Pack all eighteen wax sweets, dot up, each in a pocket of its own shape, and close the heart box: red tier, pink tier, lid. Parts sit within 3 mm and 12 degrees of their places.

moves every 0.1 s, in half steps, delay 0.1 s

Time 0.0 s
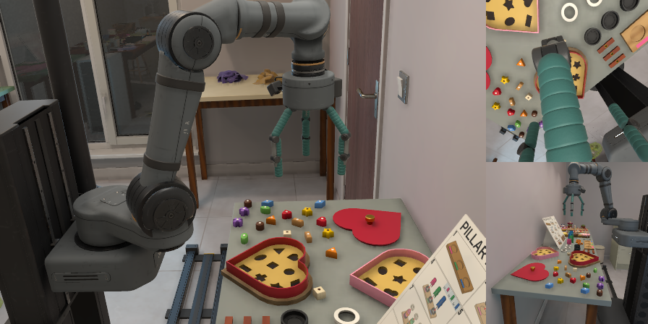C522 R529594472500600500494500400128e476522446

hold
B500505500
B500517500
B500533500
B500546500
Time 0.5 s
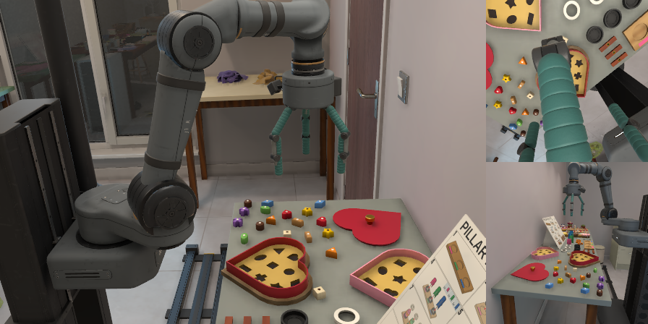C522 R529594478500600500494500400128e477522453

B500552501
B500552501
B500544500
B500531500
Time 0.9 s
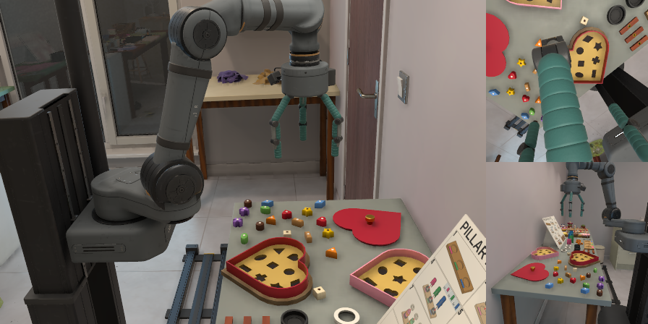C522 R530594502500600499494499400128e478522475

B500515500
hold
hold
hold
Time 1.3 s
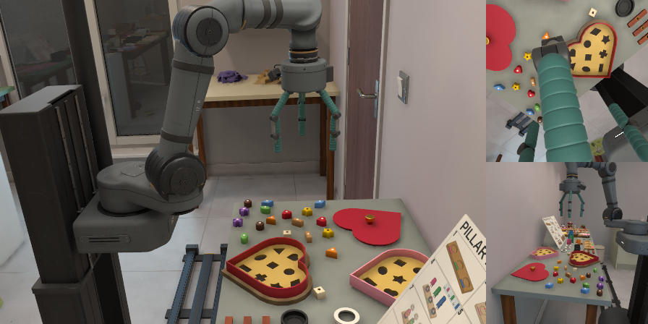C522 R531594505500600500494500400128e478522479

hold
hold
hold
hold
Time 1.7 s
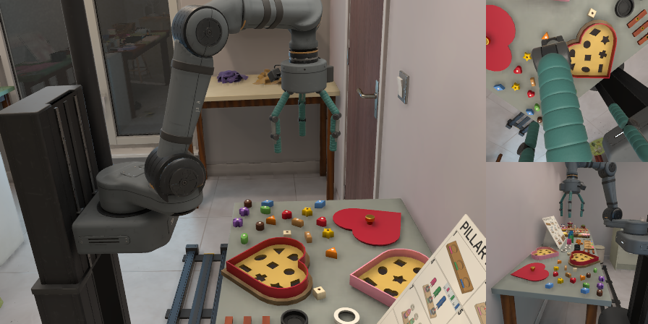C522 R531594505500600500494500400128e478522479

R500522508500500500460
R499546520500502500460
R502562540500502500460
R502570561500504500460
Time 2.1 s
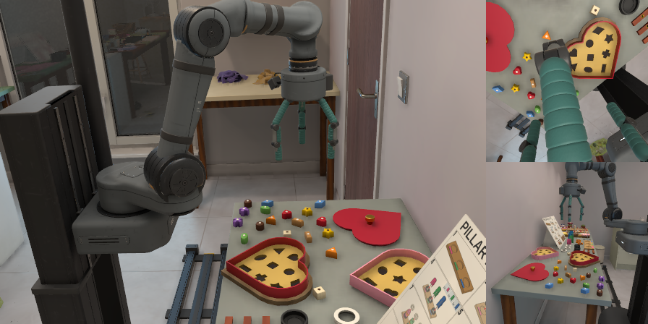C522 R531601508500600500493500400118e479523480

R500576574500504500460
R502576578501504499460
R502574575501504499460
R502576572501502499460
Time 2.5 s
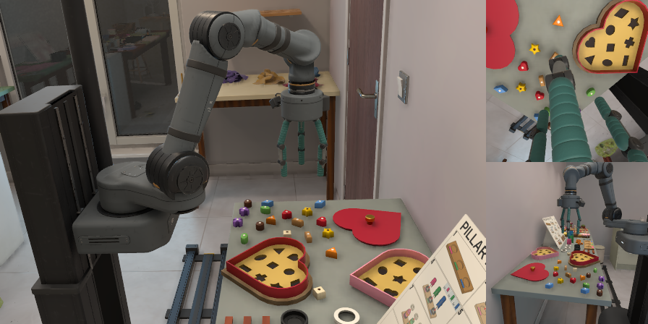C522 R531620525499600499490499401079e487527492

R501582568501502499460
R501586565501504499460
R501590557503504497467
R501594545503504497500
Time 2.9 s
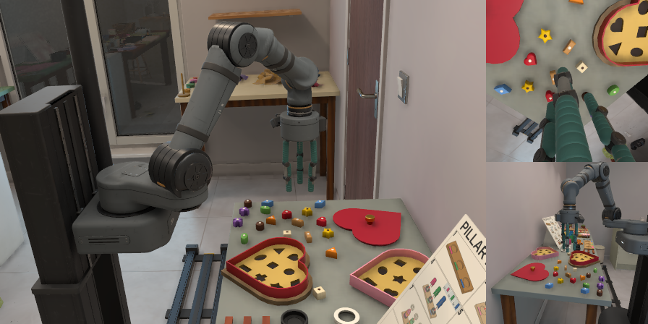C522 R531639539500600499487499401042e495535505

R502598531
R501596524503502500500e527554535
R500578514503502500500e519550520
R503554506501502499500e514532515
